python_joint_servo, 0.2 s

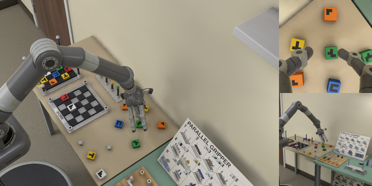R joints 9 42 -8 92 -28 35 129, 702 -241 105, 23 -32 -92, -74 -68 5, 49, tips 0 -37 176, 30 124 157, 0 35 178, -30 125 157. Torso joints 755. Base. Camera 18 -880 1476, 43 43 -79, 75 -66 5
arm.servo_j([0.164, 0.735, -0.133, 1.602, -0.488, 0.606, 2.251])
arm.gripper.move(0.049)
arm.move_thumb(0.000, -0.037, 0.176)
arm.move_index(0.030, 0.124, 0.157)
arm.move_middle(0.000, 0.035, 0.178)
arm.move_ring(-0.030, 0.125, 0.157)
torso.move(0.755)
base.move(0.000, 0.000, 0.000)

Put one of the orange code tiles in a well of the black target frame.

arm.servo_j([0.191, 0.840, -0.162, 1.456, -0.508, 0.617, 2.304])
